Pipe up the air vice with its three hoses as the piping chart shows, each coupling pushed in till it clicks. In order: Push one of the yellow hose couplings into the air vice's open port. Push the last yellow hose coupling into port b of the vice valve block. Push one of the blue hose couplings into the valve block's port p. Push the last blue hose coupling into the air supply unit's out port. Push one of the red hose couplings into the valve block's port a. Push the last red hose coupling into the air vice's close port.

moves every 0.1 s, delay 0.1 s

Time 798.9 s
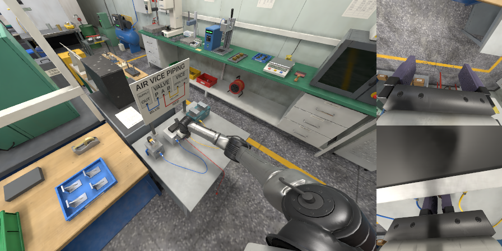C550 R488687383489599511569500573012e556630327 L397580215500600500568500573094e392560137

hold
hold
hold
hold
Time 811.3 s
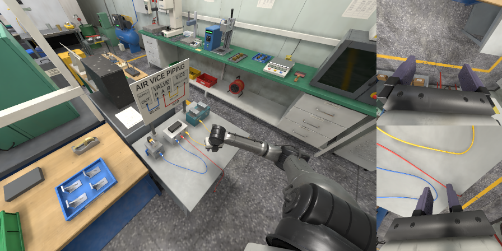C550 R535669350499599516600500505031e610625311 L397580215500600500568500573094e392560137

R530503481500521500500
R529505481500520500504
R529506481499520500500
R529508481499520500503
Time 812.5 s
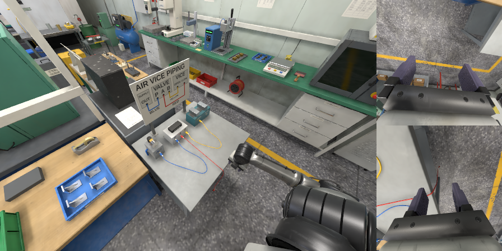C550 R569680328509599508569500427053e630629274 L397580215500600500568500573094e392560137

R513514489491513512500e504502474
R512514489491514513500e501503474
R511515489492514514500
R511515490493513514497
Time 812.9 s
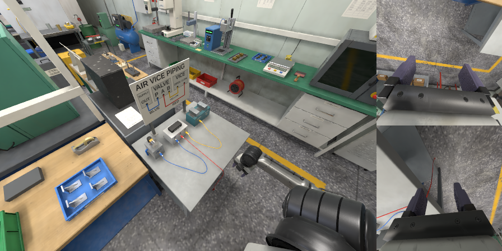C550 R575686323493600495552500415059e631630263 L397580215500600500568500573094e392560137

R511516490494513514500
R510516491494513514500
R508517492495513514500
R508517493496513514500
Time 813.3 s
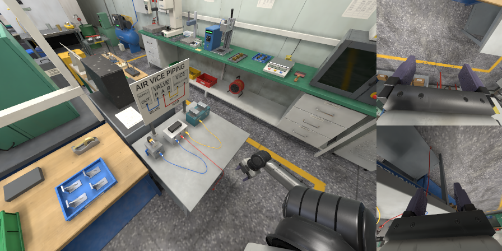C550 R579693319471595489535500406059e629632252 L397580215500600500568500573094e392560137

R508518493496514515500
R507518494497514515500
R506519495498513515500
R505519495499513515500
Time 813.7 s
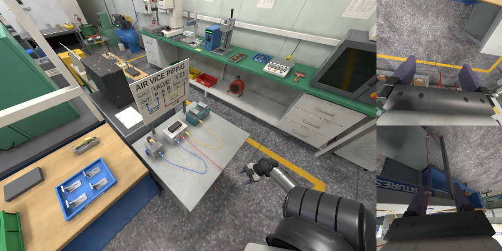C550 R583700316450586492516500401056e625636244 L397580215500600500568500573094e392560137

R505519495499513515500
R504519496500514515500
R502520498501513515500
R501520498501513515500
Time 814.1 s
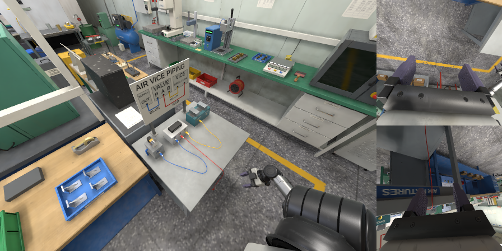C550 R585708314432573502497500400056e618641239 L397580215500600500568500573094e392560137

R499520499502513515500
R496520500503514515500
R492519502504514515500
R488516503504513515500
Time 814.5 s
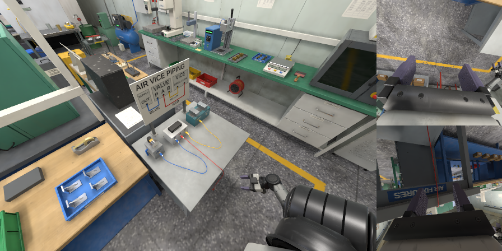C550 R584716314419556518479500402056e609647237 L397580215500600500568500573094e392560137

R483511505505512515500
R478504506505510515500
R474496506506505516500
R475491506507502516500
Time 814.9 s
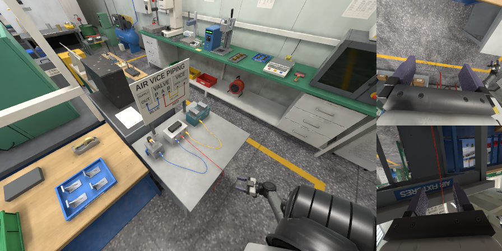C550 R578721315414536535462500407056e597653238 L397580215500600500568500573094e392560137

R481491505506500513500
R487493503504500508500
R494496501502500504500
hold
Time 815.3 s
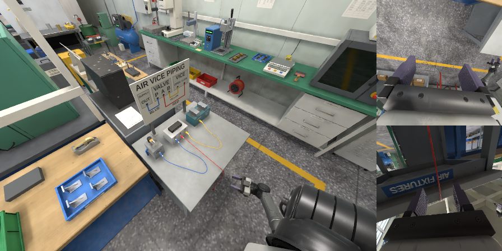C550 R569718317409517539461500408056e591656241 L397580215500600500568500573094e392560137

hold
hold
R500501500 L500501500
R500504500e500505499 L500505500e500505500
R500509500e500510499 L500509500e500510500
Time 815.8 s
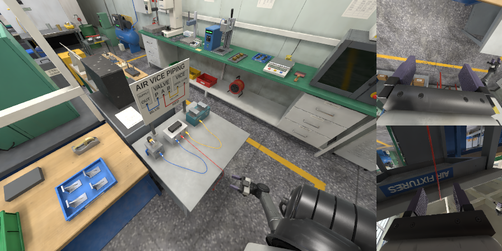C550 R569718317409515539461500408056e591656241 L397580215500600500568500573094e392560137

R500513500e500515499 L500513500e500514500
R500517500e500518499 L500516500e500517500
R500521500e500521500 L500521500e500521500
R500525500e500523502 L500525500e500523499
